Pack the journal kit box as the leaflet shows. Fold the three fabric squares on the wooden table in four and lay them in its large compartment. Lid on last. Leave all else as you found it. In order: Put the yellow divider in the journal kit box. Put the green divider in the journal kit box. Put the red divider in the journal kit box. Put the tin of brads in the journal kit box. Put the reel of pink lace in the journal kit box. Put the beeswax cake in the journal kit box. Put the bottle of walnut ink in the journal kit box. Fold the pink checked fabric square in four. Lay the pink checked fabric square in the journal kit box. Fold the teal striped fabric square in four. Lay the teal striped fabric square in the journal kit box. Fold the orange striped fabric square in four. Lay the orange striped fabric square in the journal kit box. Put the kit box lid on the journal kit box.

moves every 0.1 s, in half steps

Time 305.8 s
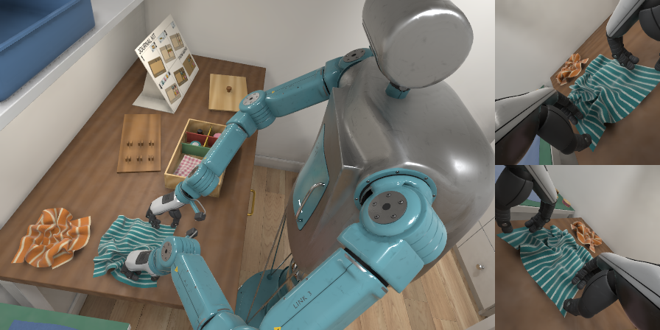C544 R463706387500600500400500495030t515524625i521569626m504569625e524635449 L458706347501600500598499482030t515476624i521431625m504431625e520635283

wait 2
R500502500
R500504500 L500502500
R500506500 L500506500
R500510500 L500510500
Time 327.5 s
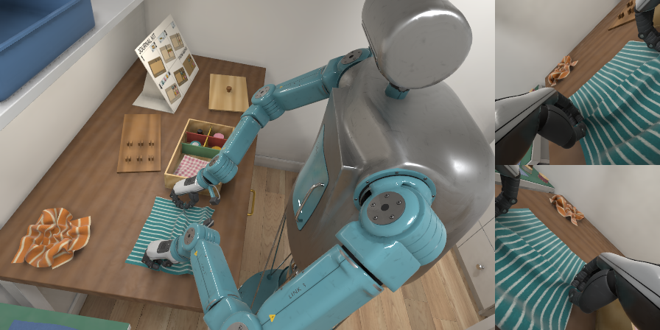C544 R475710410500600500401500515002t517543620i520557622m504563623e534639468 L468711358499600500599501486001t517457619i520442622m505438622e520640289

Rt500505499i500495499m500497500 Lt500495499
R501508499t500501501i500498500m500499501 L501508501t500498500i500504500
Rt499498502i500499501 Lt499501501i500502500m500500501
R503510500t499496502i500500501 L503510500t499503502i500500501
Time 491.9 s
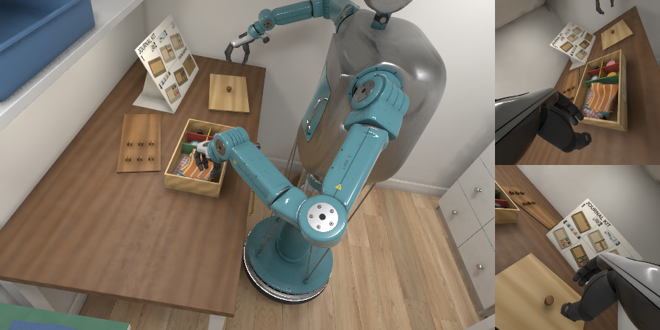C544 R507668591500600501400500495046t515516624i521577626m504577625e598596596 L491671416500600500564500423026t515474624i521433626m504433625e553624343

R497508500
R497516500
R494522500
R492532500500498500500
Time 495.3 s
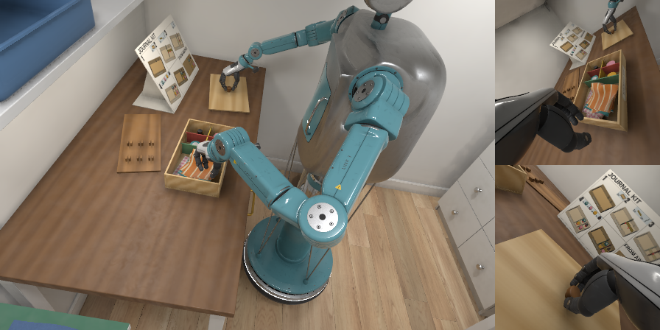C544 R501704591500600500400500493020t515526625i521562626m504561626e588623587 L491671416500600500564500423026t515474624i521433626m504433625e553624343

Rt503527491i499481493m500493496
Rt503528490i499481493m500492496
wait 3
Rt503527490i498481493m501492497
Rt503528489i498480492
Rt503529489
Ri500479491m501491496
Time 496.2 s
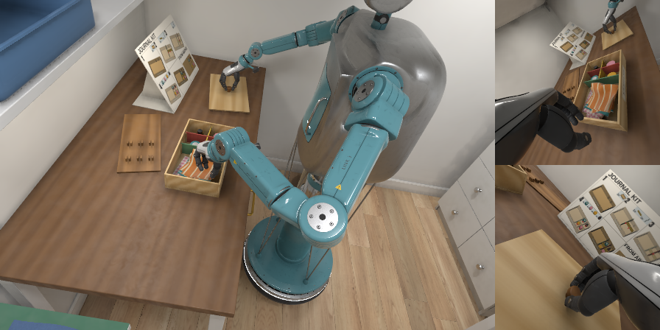C544 R501704591500600500400500493017t515529624i520560626m504561625e588623587 L491671416500600500564500423026t515474624i521433626m504433625e553624343

R499498501t504530488i500478491
R499494501t504531488
R500482500t503534485i498476489m500490495
R500468500t504536484i499475489m500489495
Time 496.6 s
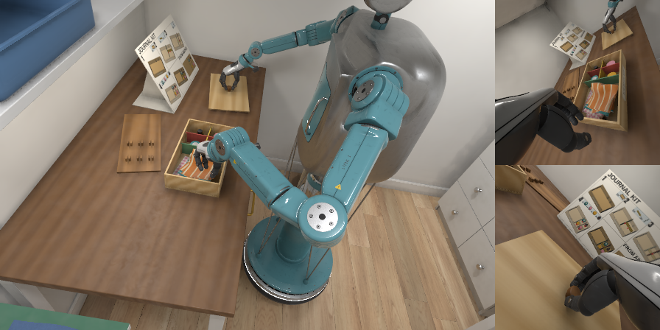C544 R501703592500600500400500493016t515529624i521560626m504561625e588622587 L491671416500600500564500423026t515474624i521433626m504433625e553624343

R500456497
R498444493
R496442480t507534485i495479490m501486494
R495446463500502500500
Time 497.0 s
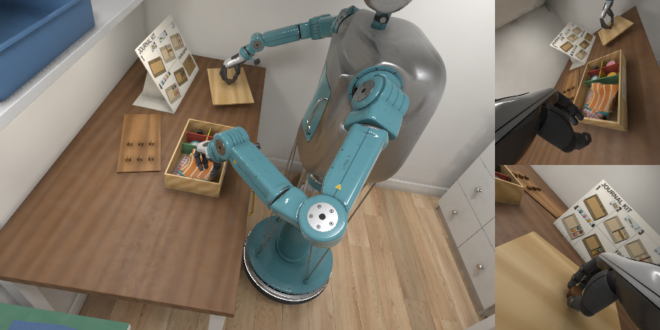C544 R501692590500600500400500493013t511532623i524555625m503564626e591616590 L491671416500600500564500423026t515474624i521433626m504433625e553624343

R493452448500504500500i495481491m502483492
R490458437500504500500
R489464431500504500500
R489466428t509533485i494484492
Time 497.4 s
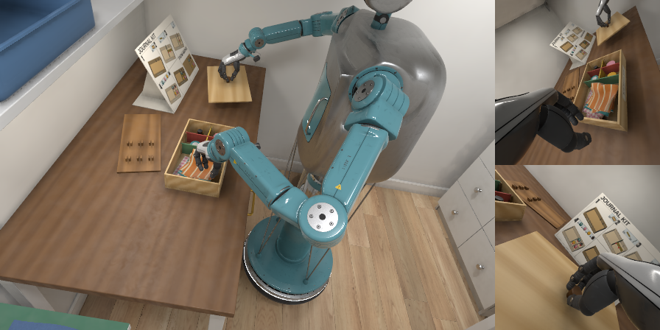C544 R499684577500600500400500496010t512533623i526550623m504565626e591614591 L491671416500600500564500423026t515474624i521433626m504433625e553624343

R489468428500504500500i493487493m501481490
R489472428
R489482425500504500500t504524488i502483492m500495499
R489488425
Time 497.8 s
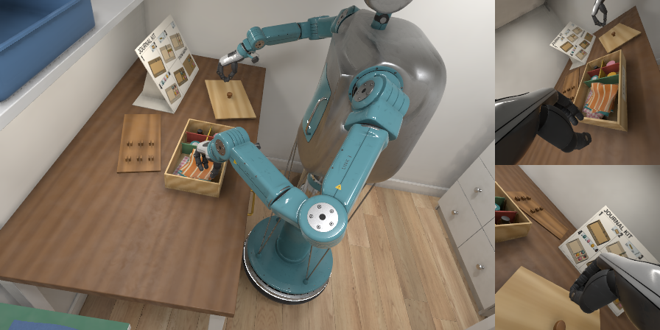C544 R496678562500600501400500499000t514542621i518550623m505550620e588619589 L491671416500600500564500423026t515474624i521433626m504433625e553624343

R491494438500502500500t501496504i503502503m499505506
R496500469t501497503i502501502m499503504
Rt501500503i501500501m500500503
R501500501t501503500m500501500
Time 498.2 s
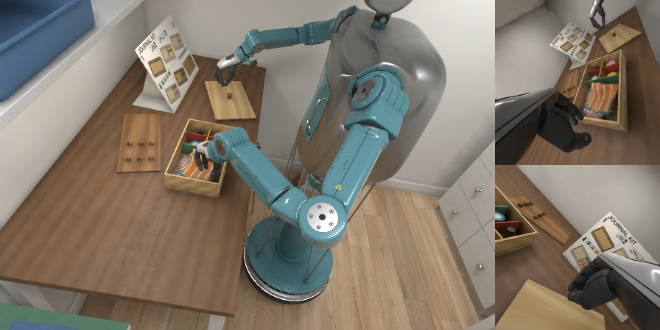C544 R495677554500600501400500500000t514540624i521551625m504553625e585623586 L491671416500600500564500423026t515474624i521433626m504433625e553624343

Rt503516494i499489496m500496498
R500500500t504526488i498482492m500492496
R500502503t503517492i498488495m500497498
R500504506500498500500t502495499i500507500m500512501
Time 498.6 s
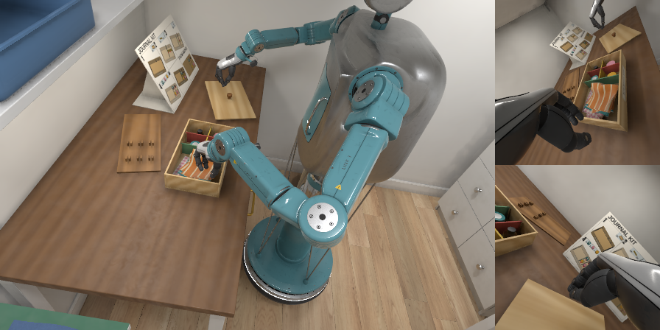C544 R495677554500600501400500500000t513545623i521550625m504550624e585623586 L491671416500600500564500423026t515474624i521433626m504433625e553624343

R504508514500496500500t501475501i502524501m499522502
R507512519500494500500t501471502i501525501m500524502
R510516528500492500500i500521500
R510520533500490500500i500509499
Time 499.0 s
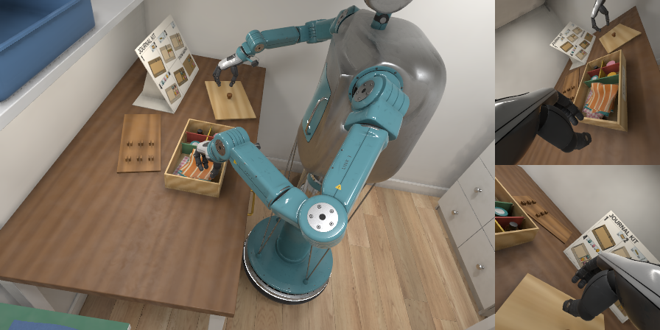C544 R497679558500600501400500495041t514519624i521575626m504575626e587621588 L491671416500600500564500423026t515474624i521433626m504433625e553624343

R510522536500488500500t500497500
R510522536500488500500t501500500i500500499
R512522535499488499500i499499500
R512522535499488499500
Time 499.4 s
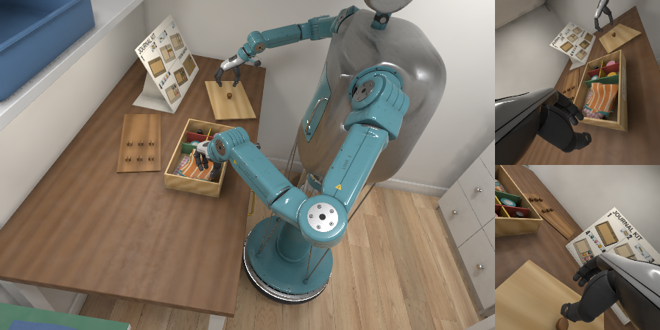C544 R499684565500600501401500486046t515516624i521577625m504577626e589617590 L491671416500600500564500423026t515474624i521433626m504433625e553624343

R510520536500488500500
R510520536500490500500
R510522533500490500500
R510526531500488500500
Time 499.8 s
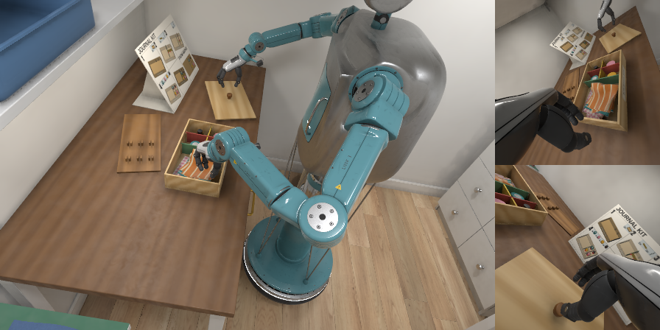C544 R501689573500600500402500478046t515516624i521577625m504577626e591615591 L491671416500600500564500423026t515474624i521433626m504433625e553624343

R507530522
R504534514500496500500
R502534507
R500532503
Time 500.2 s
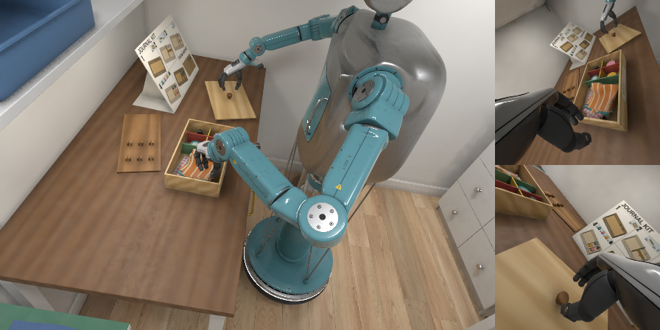C544 R502696577500600500403500474046t515516624i521577625m504577626e590618590 L491671416500600500564500423026t515474624i521433626m504433625e553624343

R500524500
R500516500
R500508500
hold
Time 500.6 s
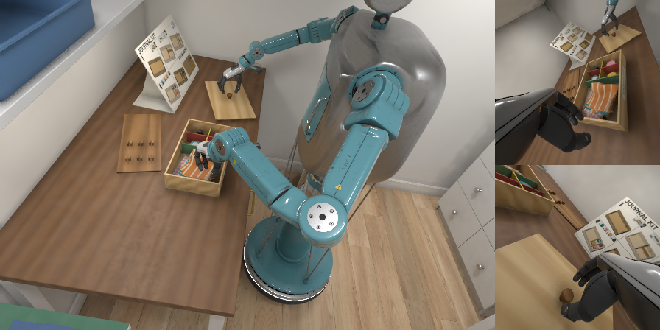C544 R502699577500600500403500474046t515516624i521577625m504577626e589620588 L491671416500600500564500423026t515474624i521433626m504433625e553624343

hold
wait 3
R501506501
R501510501
R500512500
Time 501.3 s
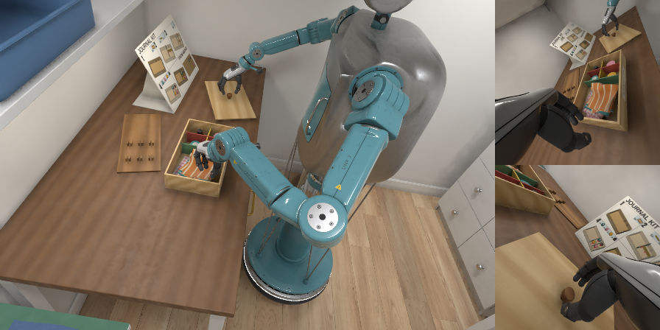C544 R502701577500600500403500474046t515516624i521577625m504577626e589621588 L491671416500600500564500423026t515474624i521433626m504433625e553624343

R499512499
R500512500
R500510500
R500510500
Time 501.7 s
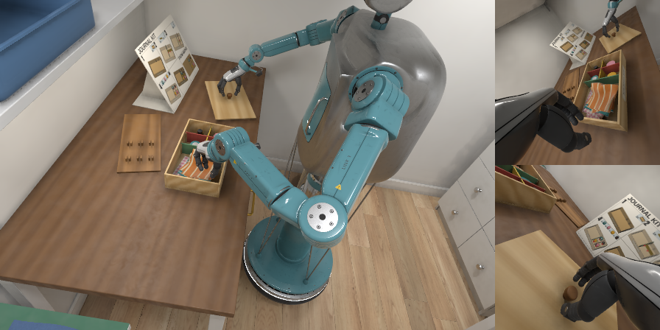C544 R502703577500600500403500474046t515516624i521577625m504577626e589622587 L491671416500600500564500423026t515474624i521433626m504433625e553624343

R500510500
R500510500
R500510500
R500508500
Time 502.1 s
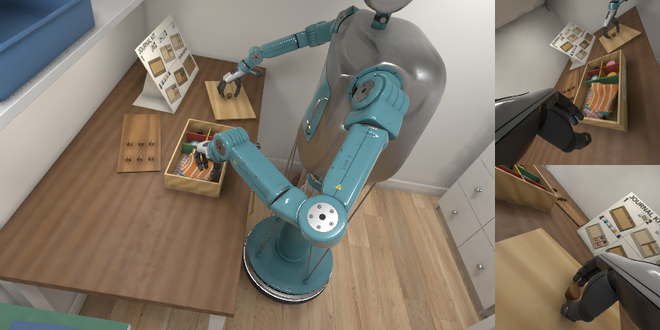C544 R502705577500600500403500474046t515516624i521577625m504577626e588624587 L491671416500600500564500423026t515474624i521433626m504433625e553624343

hold
R501504501
hold
R500504500
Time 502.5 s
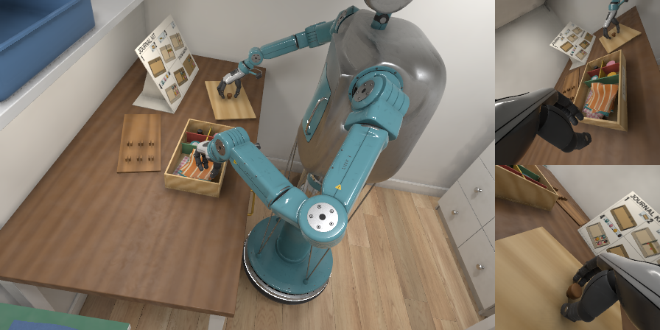C544 R502706577500600500403500474046t515516624i521577625m504577626e588624586 L491671416500600500564500423026t515474624i521433626m504433625e553624343

hold
R500502500
R500502500
R500504500
hold
R500504500i500501500
R500500500m500501500
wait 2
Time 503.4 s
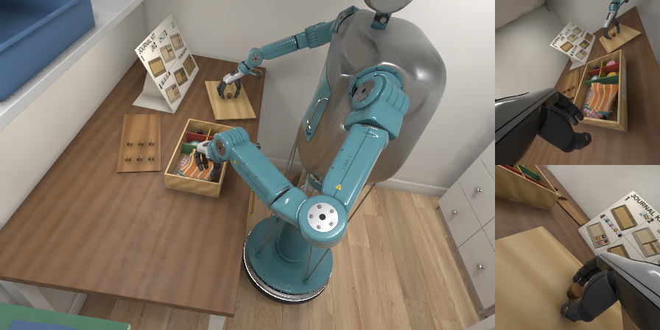C544 R502706577500600500403500474046t515516624i521577625m504577625e588624586 L491671416500600500564500423026t515474624i521433626m504433625e553624343

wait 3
Rt500505500i500495500m500495500
hold
Rt500505500i500495500m500495500
Rt500504500i500495500m500495500
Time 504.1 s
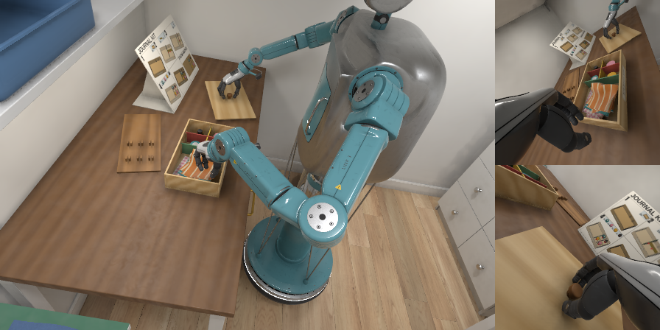C544 R502706577500600500403500474036t515521624i521572625m504572625e588624586 L491671416500600500564500423026t515474624i521433626m504433625e553624343

Rt500504500i500495500m500495500
Rt500504500i500495500m500495500
Rt500504500i500495500m500495500
Rt500504500i500495500m500495500
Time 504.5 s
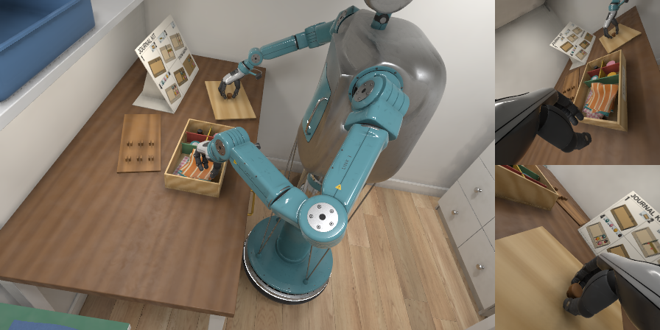C544 R502706577500600500403500474026t516525624i521566626m504566625e588624586 L491671416500600500564500423026t515474624i521433626m504433625e553624343

Rt500505500i500495500m500495500
Rt500505500i500494500m500495500
Rt499500500i500494500m500495500
Ri500499500m500495500
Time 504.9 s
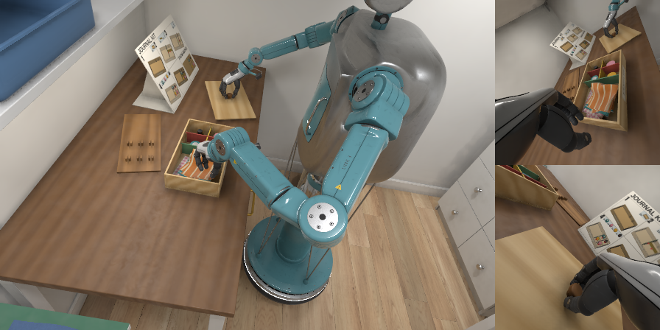C544 R502706577500600500403500474019t515527625i521562626m504560626e588624586 L491671416500600500564500423026t515474624i521433626m504433625e553624343

Rm500494500
Rm500494499
Rm500494500
Rt501510498i500493498m500498499
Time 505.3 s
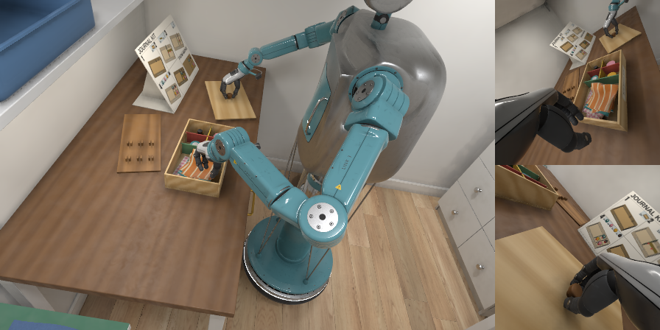C544 R502706577500600500403500474017t515526625i521562626m504555626e588624586 L491671416500600500564500423026t515474624i521433626m504433625e553624343

Rt502519495i500487496m501496497
Rt502526491i499483494m501494496
hold
Rt502524492m500492496
R500500500
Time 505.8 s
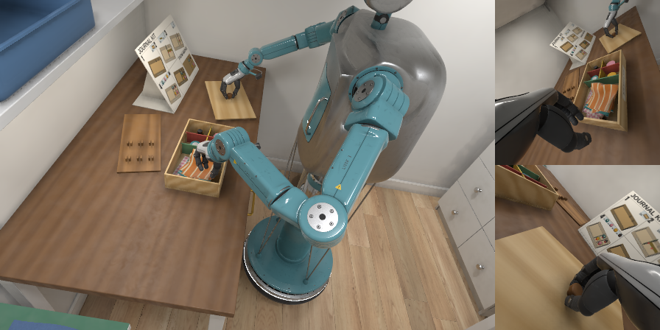C544 R502706577500600500403500474013t515530624i521560625m504555625e588624586 L491671416500600500564500423026t515474624i521433626m504433625e553624343

R500500500500502500500
hold
hold
R500498500
R500496500
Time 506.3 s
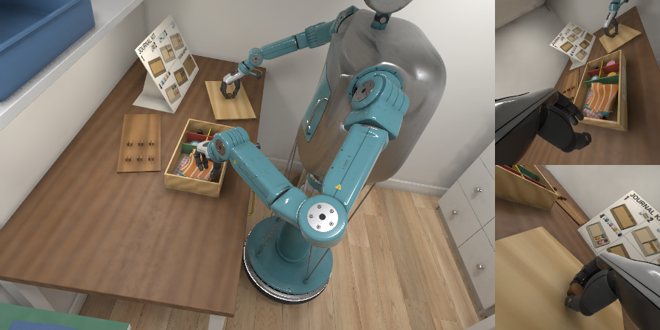C544 R502706577500600500403500475013t515530624i521560625m503555625e588624586 L491671416500600500564500423026t515474624i521433626m504433625e553624343

R499492501
R499490501
R500486500
R500484500
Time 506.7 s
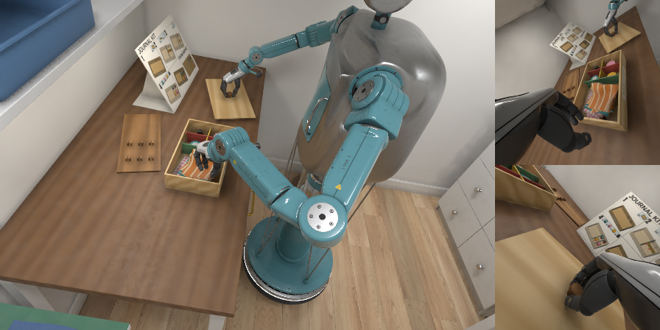C544 R502704577500600500403500475012t515530624i521560625m503555625e589623587 L491671416500600500564500423026t515474624i521433626m504433625e553624343

R500482500
R499484499
R499486499
R500488500
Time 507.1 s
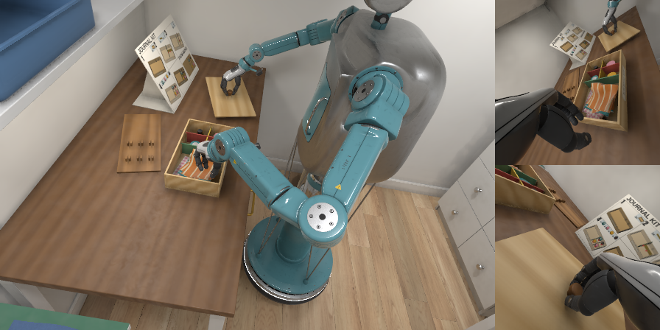C544 R502702577500600500403500475012t515530624i521560625m503555625e589622588 L491671416500600500564500423026t515474624i521433626m504433625e553624343

R501490501
R500492500
hold
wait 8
R500496500
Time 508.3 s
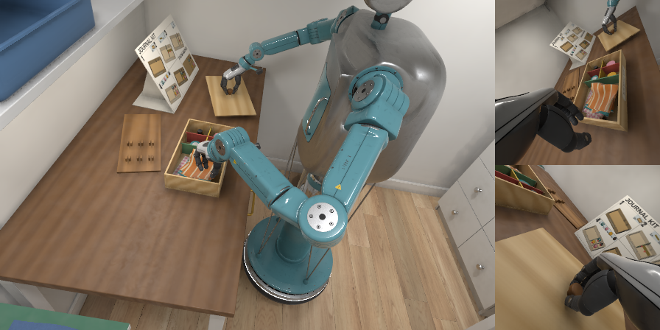C544 R502700577500600500403500475012t515530624i521560625m503555625e589621588 L491671416500600500564500423026t515474624i521433626m504433625e553624343

R500492500
R501486499
R500480497
R498472496500502500500
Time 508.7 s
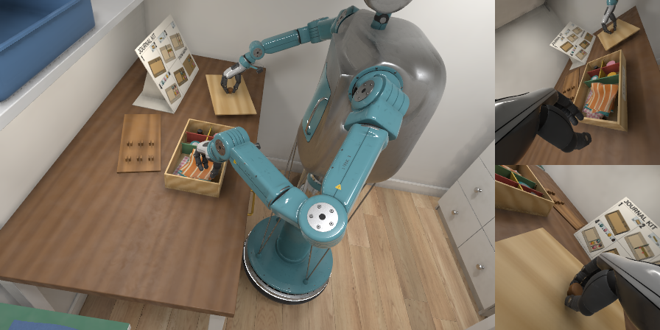C544 R502698576500600500403500475012t515530624i521560625m503555625e590619589 L491671416500600500564500423026t515474624i521433626m504433625e553624343

R497466494497504500500
R500462492
R498458487497502500500
R496458480499504499500
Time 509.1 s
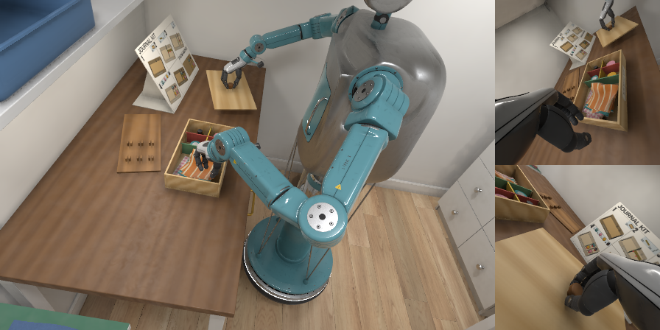C544 R502690574500600498403500477012t515530624i521560625m503555625e591616591 L491671416500600500564500423026t515474624i521433626m504433625e553624343

R493462472499506499500
R491470462499508499500
R491476454499508501500
R489480450499508501500
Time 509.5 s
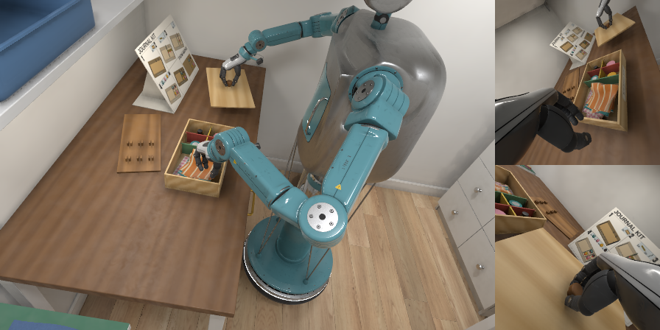C544 R500684567500600498402500482012t515530624i521560625m503555625e591615591 L491671416500600500564500423026t515474624i521433626m504433625e553624343

R489482450500506500500
R489486447499506499500
R489488447497508500500
R489490447499506501500t501523492i500483493
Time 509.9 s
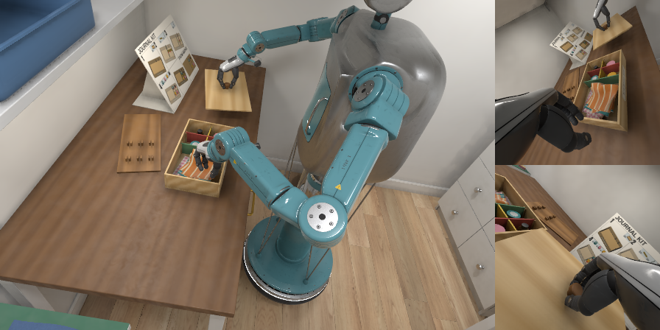C544 R498681556500600497401500488012t515530624i521560625m503555625e588620588 L491671416500600500564500423026t515474624i521433626m504433625e553624343

R490490445500506500500
R490494445500504500500
R490498445500504500500
R492500444500504500500
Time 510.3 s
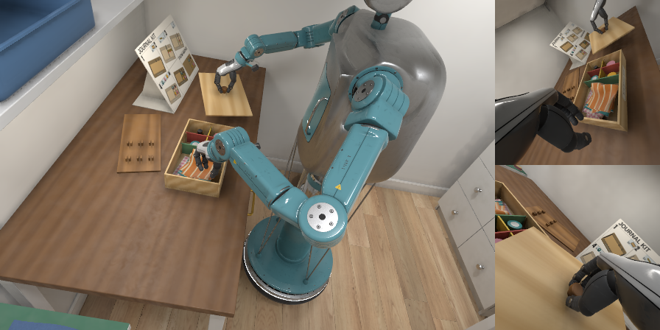C544 R495680544500600497400500491011t513530624i523559625m503554625e583627584 L491671416500600500564500423026t515474624i521433626m504433625e553624343

R492498444500504500500
R490498445500504500500t505523492m501494497
R490498445500504500500
R492500444500504500500
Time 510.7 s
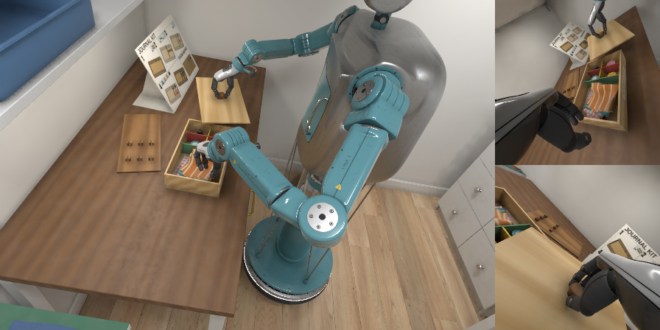C544 R493680532500600497400500495011t514530624i523559625m504553624e578633577 L491671416500600500564500423026t515474624i521433626m504433625e553624343

R492500444500504500500
R490498445500504500500
R492498449500504500500
R496498469
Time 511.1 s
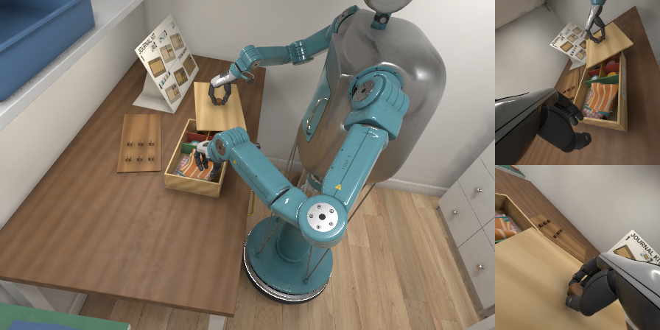C544 R492680521500600497400500498011t514530624i523559625m504553624e572639570 L491671416500600500564500423026t515474624i521433626m504433625e553624343

R499498489
Rt505523492i497484494m501495498
hold
R498500496
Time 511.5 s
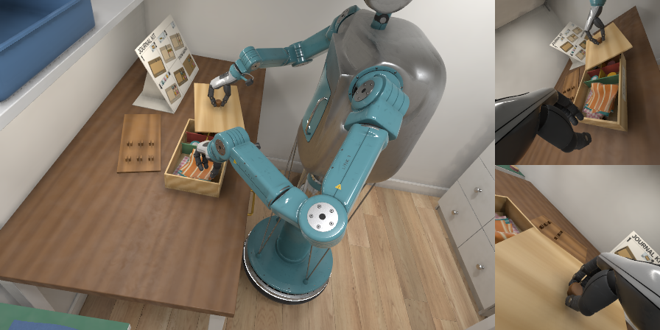C544 R491680519500600497400500498011t515530624i523559625m504554625e572640569 L491671416500600500564500423026t515474624i521433626m504433625e553624343

R496500478500502500500
R494498456500504500500e477512471
R490498445500504500500e471514463
R490498445500504500500e472516459
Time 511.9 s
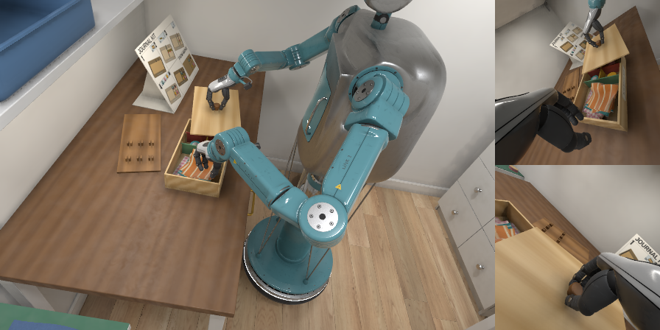C544 R490680512500600497400500500011t515531624i523559625m504554625e568642563 L491671416500600500564500423026t515474624i521433626m504433625e553624343

R492500444500504500500e475518456
R492500444500504500500e475516456
R490498445500504500500t505523492i497483493e475512456
R490498445499506501500e476510454
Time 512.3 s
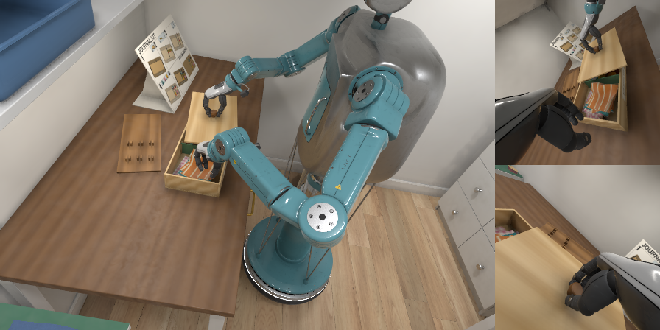C544 R488680500500600497400500503011t516530624i523559625m504554625e562645554 L491671416500600500564500423026t515474624i521433626m504433625e553624343

R493500445
R493500445500504500500
R490500445501504501500
R490502445500504500500
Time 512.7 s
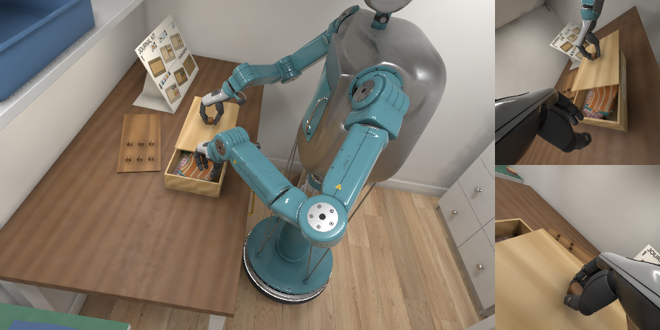C544 R486681488499600497400500507011t517530624i521560625m504553625e557647543 L491671416500600500564500423026t515474624i521433626m504433625e553624343

R493504445500502500500
R493504445500502500500
R492506449
R493506454500502500500
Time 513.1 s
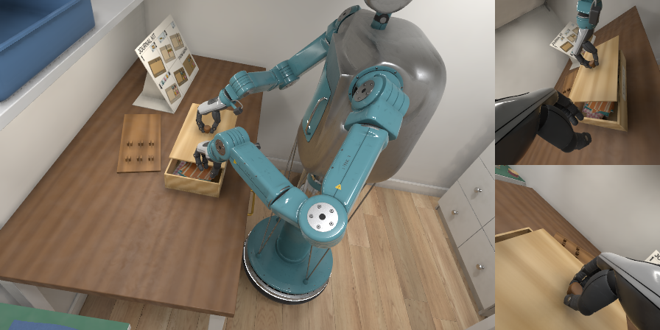C544 R484682477500600497400500509011t517530624i521560625m504553624e554648533 L491671416500600500564500423026t515474624i521433626m504433625e553624343

R494506459t502523492m500496498
R495504463499502501500
R497504470
R499502477
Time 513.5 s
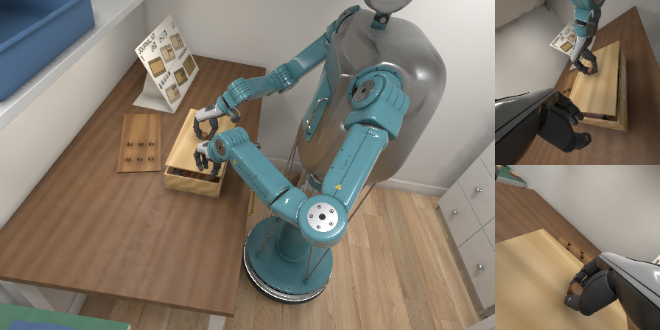C544 R483684469499600497400500510011t517530624i521560625m504553624e552648526 L491671416500600500564500423026t515474624i521433626m504433625e553624343

R499502486
R498500493
R498498496
hold
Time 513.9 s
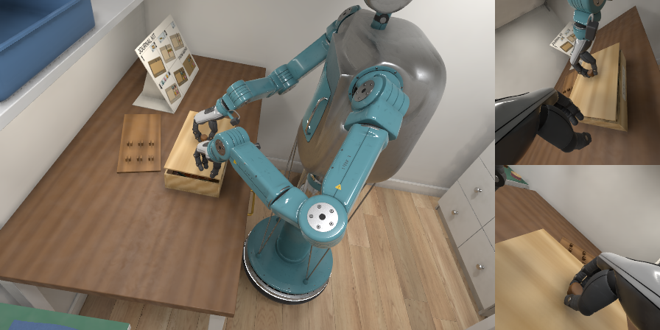C544 R483684467499600497400500510011t517530624i521560625m504553624e552647524 L491671416500600500564500423026t515474624i521433626m504433625e553624343

hold
Rt501523492
hold
hold
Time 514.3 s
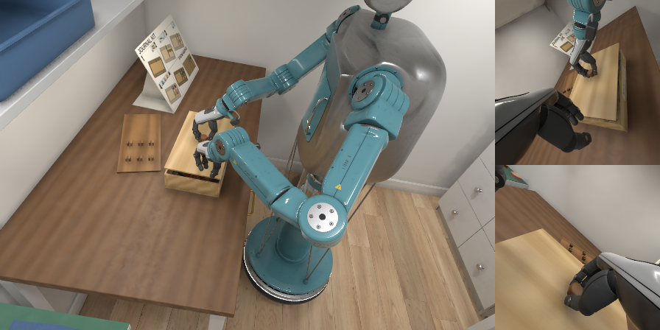C544 R483684467499600497400500510011t516530624i521560625m504553625e552647524 L491671416500600500564500423026t515474624i521433626m504433625e553624343

hold
R500502500
hold
R500506500499500499500
R500508500
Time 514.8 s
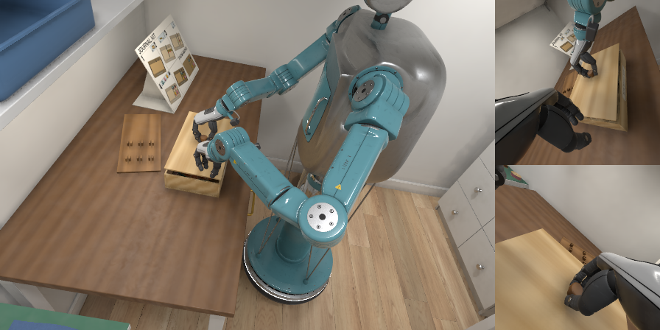C544 R483685467500600496400500510011t516530624i521560625m504553625e552648524 L491671416500600500564500423026t515474624i521433626m504433625e553624343

R500510500499500499500e499500507
R500510500e499500507
R499510501497500500500e502500504
R500510500
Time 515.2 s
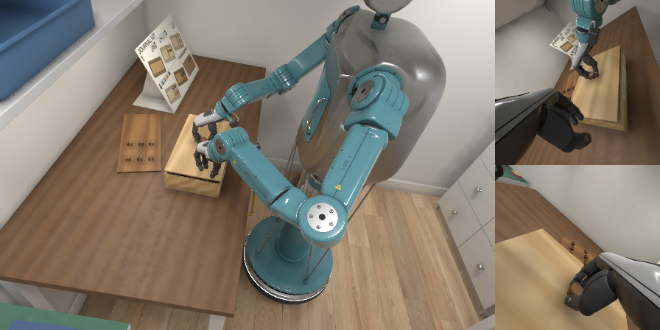C544 R482687467500600495400501510011t516530624i521560625m504553625e552648525 L491671416500600500564500423026t515474624i521433626m504433625e553624342

R500506500499498499500
R500504500
hold
hold
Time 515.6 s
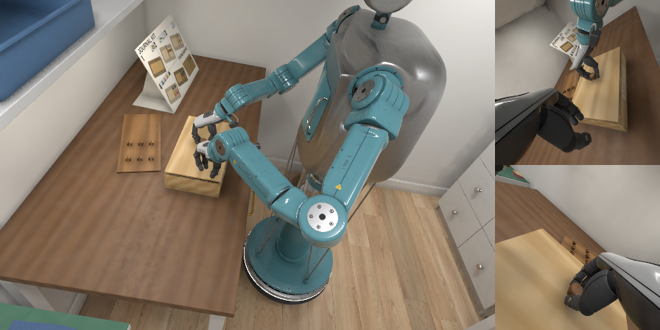C544 R482689467501600494400501509011t516530624i521560625m504553625e552648525 L491671416500600500564500423026t515474624i521433626m504433625e553624343

hold
Rt500523492m501497499
hold
hold
hold
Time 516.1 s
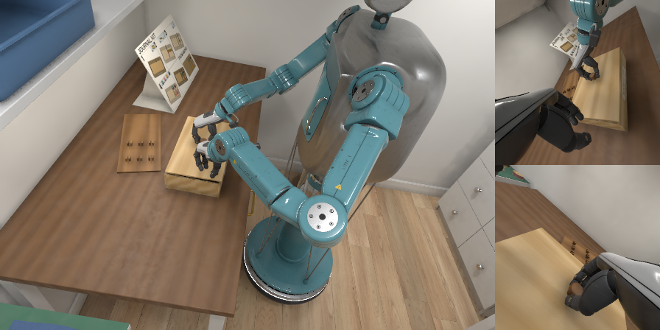C544 R482689467501600494400501509011t515530624i521560625m504553625e552648525 L491671416500600500564500423026t515474624i521433626m504433625e553624343

R500500500499502501500
hold
R500500500
R500500500
